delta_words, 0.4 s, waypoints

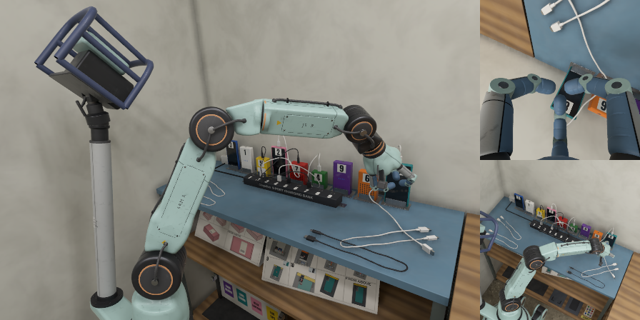R 407 382 714, 57 80 20, -50 15 85, 15, tips 0 -15 133, 13 8 132, -13 8 133. Base. Camera 527, -4 34 94, 99 11 0

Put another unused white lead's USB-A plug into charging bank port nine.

R right 11 down 42 near 11 tipnear 21 ccw 20 tipright 3 close 1i500500500m500500500
